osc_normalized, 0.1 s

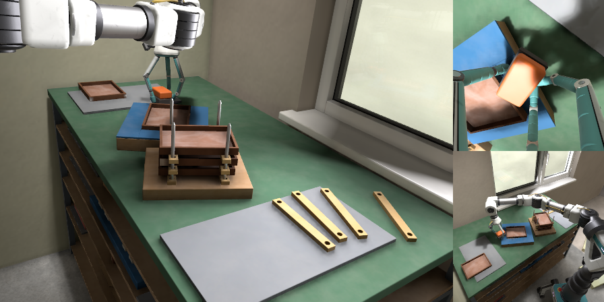R 633 -412 858, -15 -2 -99, 56 -82 -7, 35, tips 0 -43 199, 5 14 195, -3 14 194. Base. Camera -606 -572 1290, 90 -4 -44, -1 -100 8

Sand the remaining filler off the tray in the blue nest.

[-0.053, 0.035, 0.006, 0.000, 0.000, 0.000, 0.77, 0.000, 0.000, 0.000, 0.000, 0.000, 0.000, 0.000, 0.000, 0.000, -0.001, -0.003, 0.000]
